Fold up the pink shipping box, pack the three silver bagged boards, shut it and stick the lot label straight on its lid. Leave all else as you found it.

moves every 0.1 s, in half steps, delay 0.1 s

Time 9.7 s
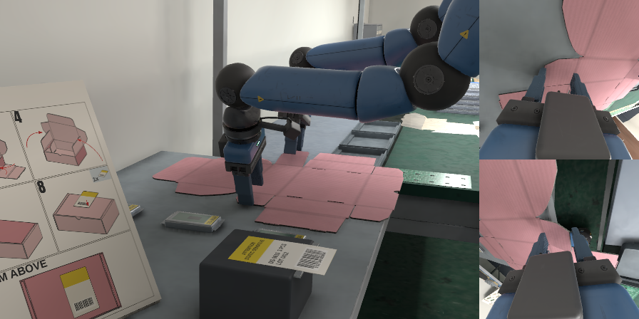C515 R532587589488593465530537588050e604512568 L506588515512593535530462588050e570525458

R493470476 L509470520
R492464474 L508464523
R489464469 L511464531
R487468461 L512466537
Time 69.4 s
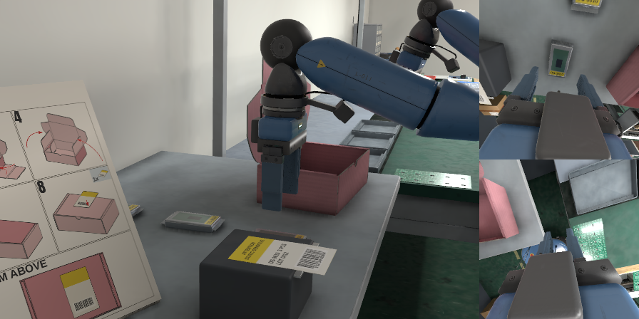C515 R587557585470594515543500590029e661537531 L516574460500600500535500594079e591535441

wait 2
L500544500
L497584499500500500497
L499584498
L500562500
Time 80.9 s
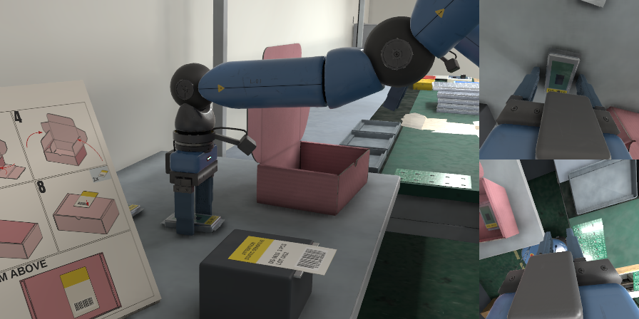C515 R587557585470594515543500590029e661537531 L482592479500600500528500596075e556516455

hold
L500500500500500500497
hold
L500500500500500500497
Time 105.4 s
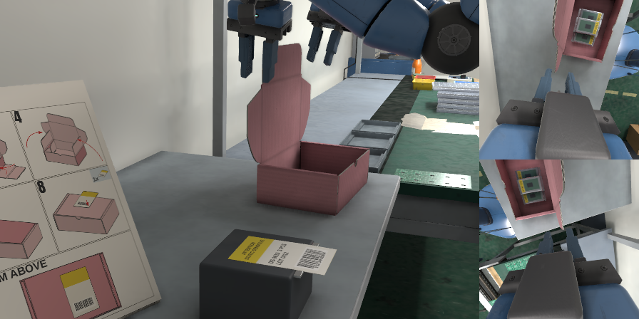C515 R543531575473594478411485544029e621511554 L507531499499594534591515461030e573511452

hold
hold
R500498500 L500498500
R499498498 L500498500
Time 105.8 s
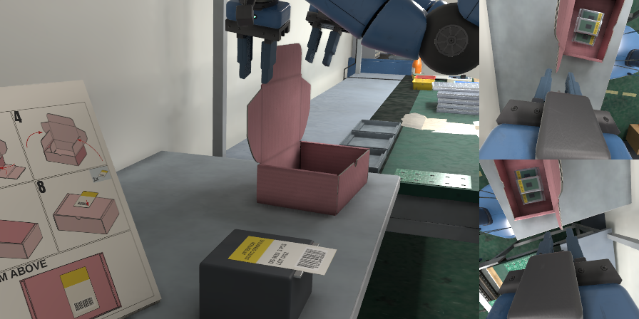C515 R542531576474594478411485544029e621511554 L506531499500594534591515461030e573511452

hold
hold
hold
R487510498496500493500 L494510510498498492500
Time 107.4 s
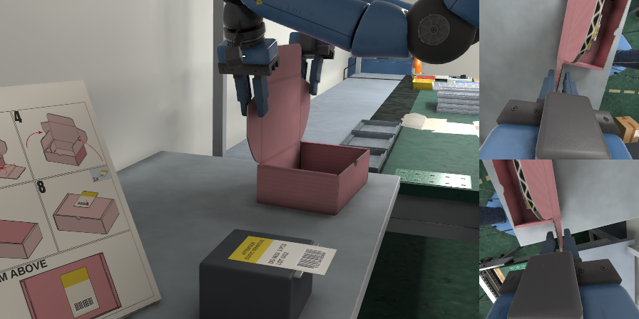C515 R536548570489595471409503542016e614508554 L507548507514595528591498460015e569508457

R502498499500500500495 L502498499500500500495
hold
hold
R500500500500500500497 L500500500500500500497
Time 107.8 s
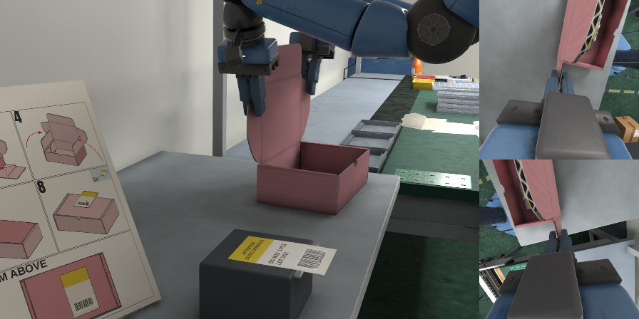C515 R536548570489595471409503542011e614508554 L507548506514595528591498460010e569508457

hold
R500500500500500500497 L500500500500500500497
hold
hold
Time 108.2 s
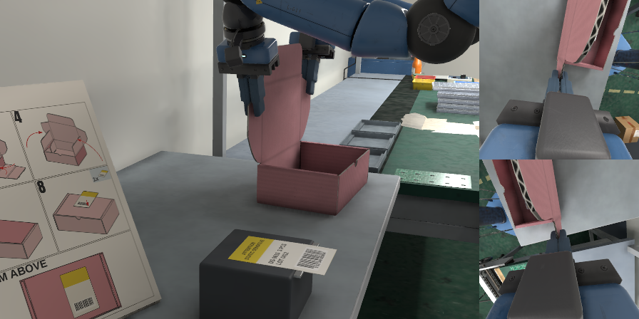C515 R536548570489595471409502542002e614507554 L507548506514595528591498460006e569508457

hold
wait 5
R504504495500520500500 L506498499498480501500
R509502492502542499500 L512498498498458501500
R513502490502548499500 L515500498498452501500
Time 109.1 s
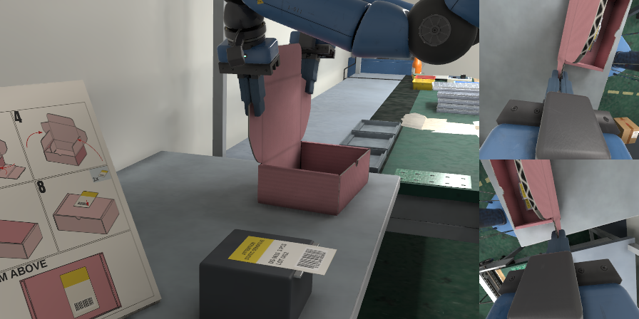C515 R537548570486595472414502551002e617510553 L507548506511595529595498470006e572510455

R512504489502548499500 L515498498498452501500
R509504488502548499500 L516498500498452501500
R509502488502548499500 L515500503498454501500
R507502487502550499500 L514500504499454498500
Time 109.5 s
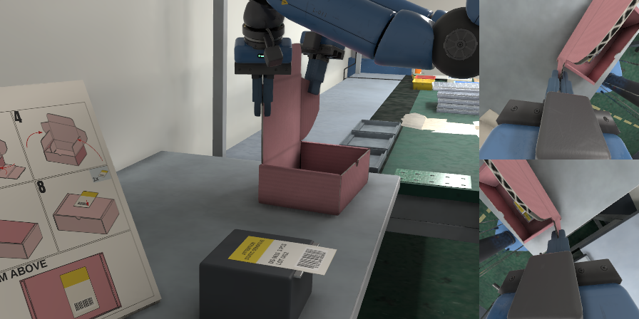C515 R539547568477595480438502579002e624514548 L511548506499595530600499506006e580514453

R506502485501548497500 L512500505499452498500
R506504485501548497500 L513500507498452501500
R504504486502548499500 L514500508498452501500
R504504486502548499500 L514500508500452500500
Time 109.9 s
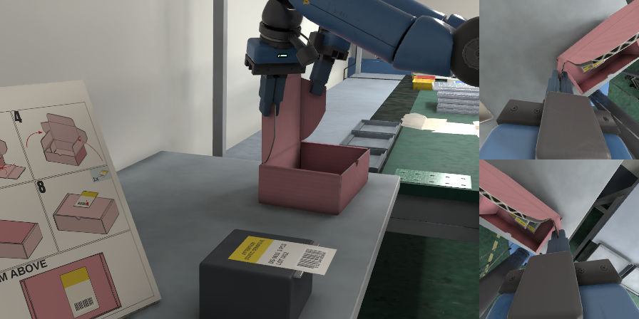C515 R540547565472596490471501596002e629516544 L513548506488596527591499541006e586516452

R503504485502548499500 L512500509500454500500
R501504486500548500500 L511500512500454500500
R501504486501548502500 L511500512501452502500
R502506483502548503500 L515502510503454505500
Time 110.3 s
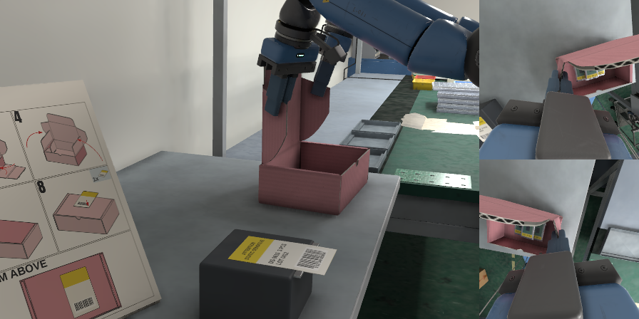C515 R541547562470595502507501600002e632517541 L516548508479595521571500571006e591517452

R504506482502546508500 L518504508507456508500
R508508482502544512500 L520504507509456511500
R512510480505542518500 L524508505512460516500
R519516480508534526500 L527514499516470523500
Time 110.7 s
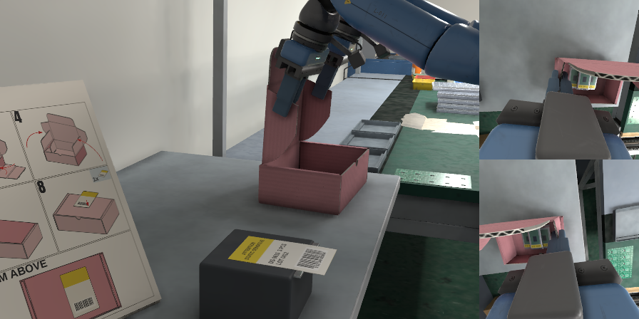C515 R542548558465592516541500591002e639519537 L520549509465592516542500591006e599519448

R525520479511522531500 L529518495518480529500
R529526482513512536500 L531524489520490535500
R532530484518504540500 L532528487520498539504
R532532487522498538500 L531532485519504542500
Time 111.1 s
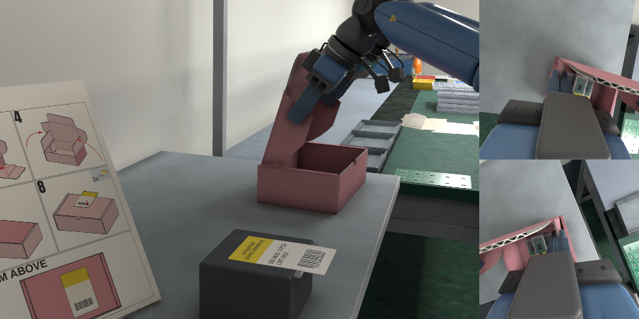C515 R547552555445578531554505584002e662521534 L526553508441577522531496595006e614521433

R529534490523496537500 L526532485517506543500
R526536492523494537500 L522534485516506544500
R522534494524492535500 L520534486512508541500
R516530496521494529500 L516530488510508534500
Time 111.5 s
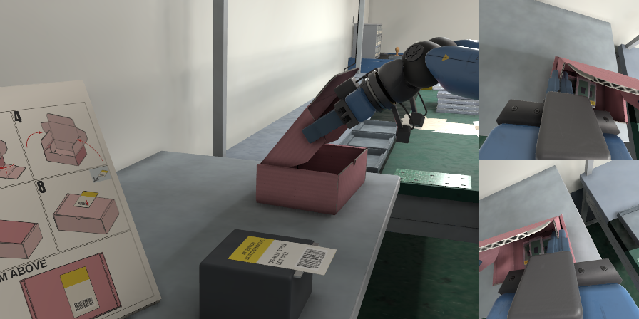C515 R554560552423551539548506588002e679518536 L531559505421551533536496593006e623519419

R511524496515498522500 L512526493510504526500
R508522498513500518500 L509524495508502523504
R506520499513500518500 L507520496507502521500
R503512498507500512500 L505512497505502513500
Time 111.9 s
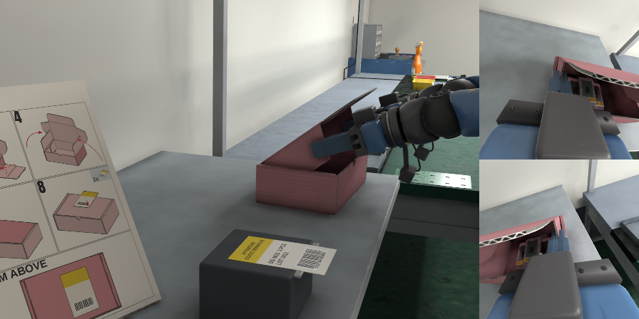C515 R556565551415532541544503589002e680518537 L534565503413532539540498592002e623518416

hold
hold
L501500502
hold
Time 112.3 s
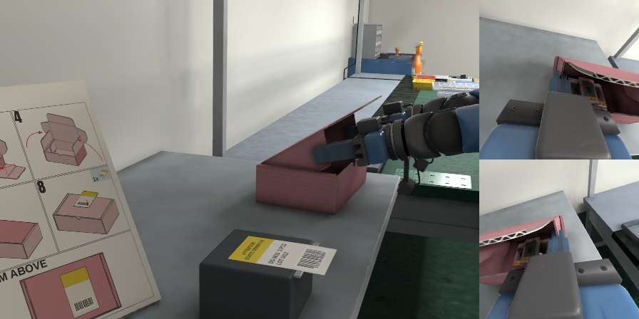C515 R557566551413528542544503590002e680518537 L534566503412528539540498591002e623518416

hold
L501500502501500502510
L501500502501500502507
R500500500502500499500 L500500500500502500500
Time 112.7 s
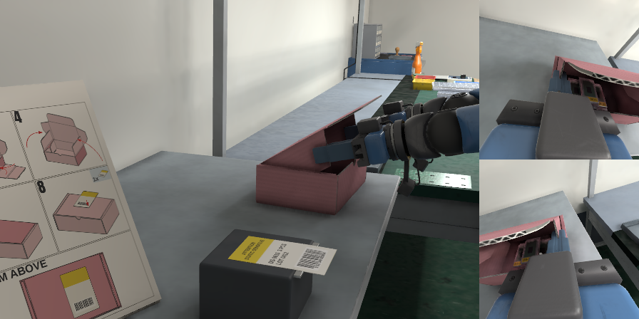C515 R556566551413528542544503590002e680518537 L534566503412528539540498592006e623518417

hold
L500498500500500500506
hold
hold
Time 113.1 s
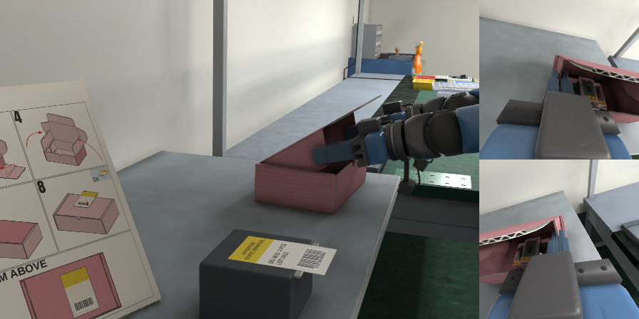C515 R556566551413528542544503590002e680518537 L534566503413528540541498591008e623518416

hold
hold
hold
L514496492
L541488479
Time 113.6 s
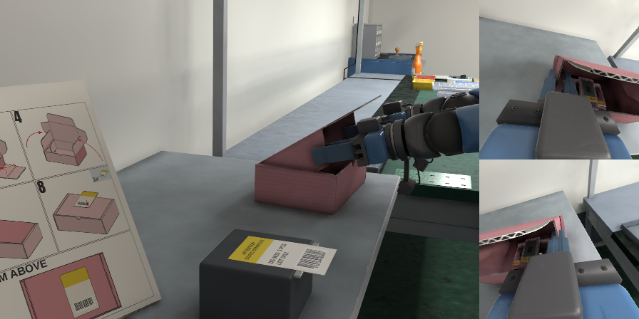C515 R556566551414528542544503590002e680518537 L535566503413528540541497591018e623518415

L546484467503492494500
L522488458508476477500
L500496454509466463500
L494502453510462453500
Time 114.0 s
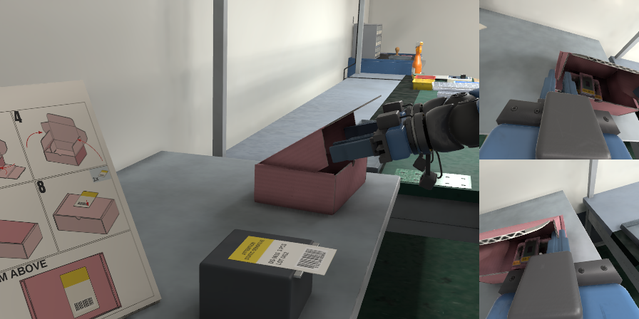C515 R557566551414528542544502590002e680518537 L541563495412537530529490595018e624516408

L495502455513462449500
L498500460514464448500
L498498469518468446500
L501496481521476444500
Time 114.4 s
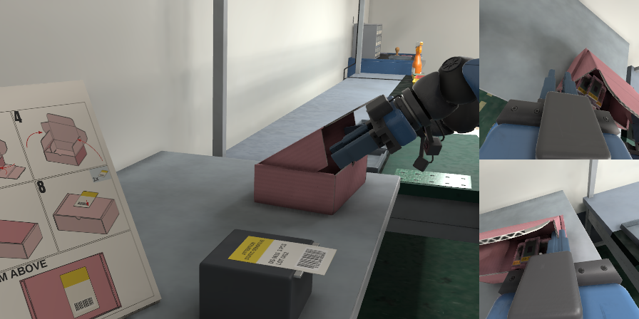C515 R556566551414528542544502590002e680518537 L540563485427567513494475597018e628516413

L505494493526484444504
L506494503530490447500
L508494509533496449507
L507492512536504450500
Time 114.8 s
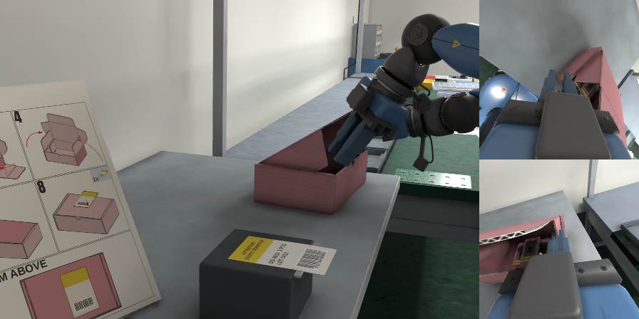C515 R556566551414528542544502590002e680518537 L541562484458588523471463588025e629518424

L506486515541512454503
L505484518545518458500
L506480519552522462500
L507476521558526465500
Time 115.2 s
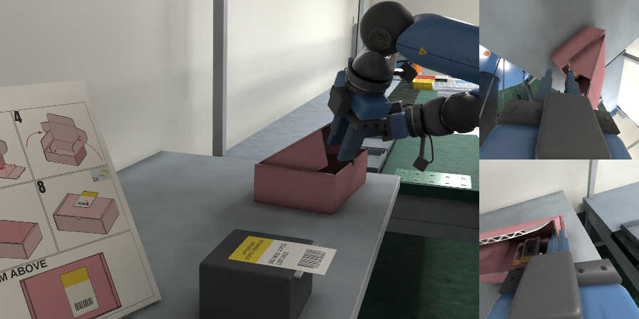C515 R556566551414528542544502590002e680518537 L543559487492584554465447577028e622520434

L506474522564530466505
L506470519571534467500
L503468514570530470500
L501472511559520474500
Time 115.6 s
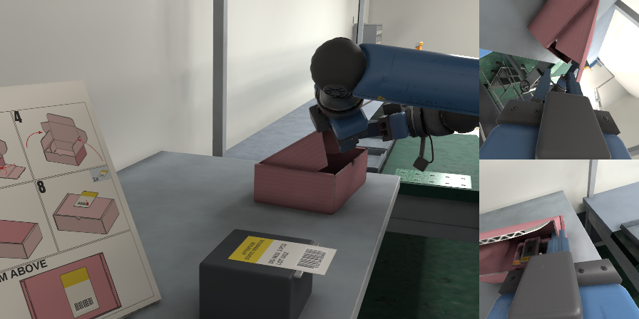C515 R556566551414528542544502590002e680518537 L544553491527545585463423552033e606521437

L504478507547514478503
L503478505546514479500
L505482513537510484495
L515492531517504493500
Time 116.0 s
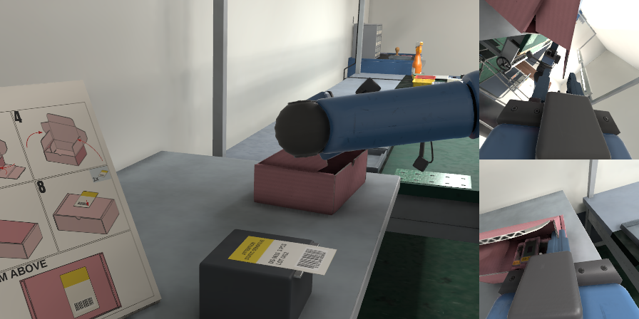C515 R556566551414528542544502590002e680518537 L544548493541505591454415525036e595520437

L522500543503502498493
L522500543
L517500530500500500493
L507500512
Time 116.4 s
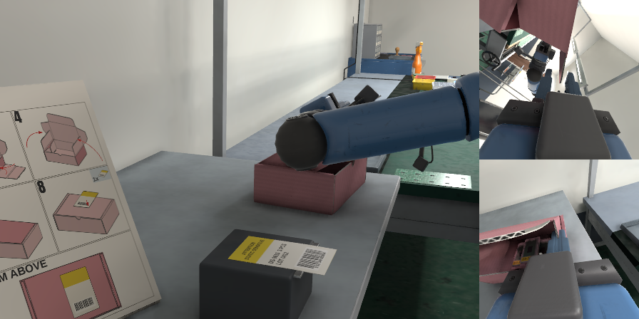C515 R556566551414528542544502590002e680518537 L548548501543500590453415522023e598520438

L501500502500500500493
hold
L500500500500500500497
hold
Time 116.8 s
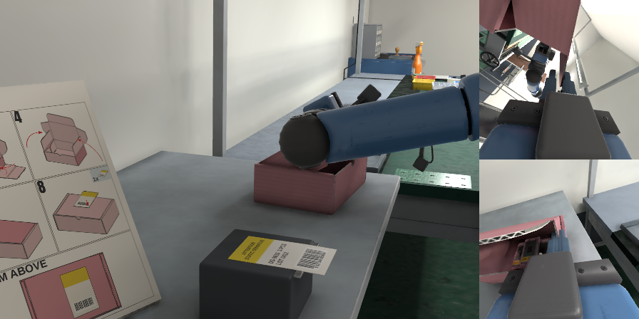C515 R556566551414528542544502590002e680518537 L549548502543500590453415522012e598520438

L500500500500500500496
hold
L500500500498500501497
hold
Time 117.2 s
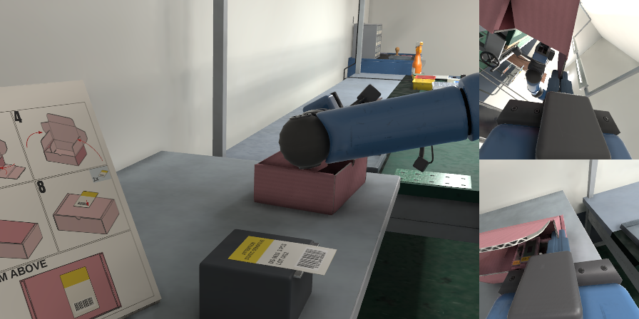C515 R556566551414528542544502590002e680518537 L549547502543500590453414522003e598520438

hold
hold
L502502499499500498497
hold
